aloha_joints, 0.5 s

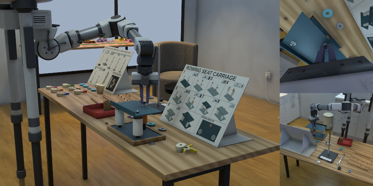R joints 6 107 101 103 75 77 -164, 525 -415 147, 0 1 -100, 86 -52 -1, 12. Torso joints 590. Base. Camera -299 -1731 539, 51 83 -23, 85 -52 0
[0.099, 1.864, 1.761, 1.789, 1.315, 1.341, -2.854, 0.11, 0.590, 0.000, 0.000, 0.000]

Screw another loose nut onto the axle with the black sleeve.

[0.102, 1.851, 1.778, 1.789, 1.331, 1.327, -2.856, 0.06, 0.590, 0.000, 0.000, 0.000]
